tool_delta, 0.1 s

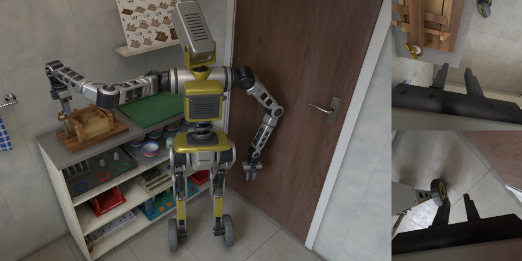R 345 1278 1396, 0 100 0, 100 0 10, 30. L -601 674 1193, 0 100 0, 64 0 -77, 35. Base. Camera 1743, 0 55 84, 100 0 0

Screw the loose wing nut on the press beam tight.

done
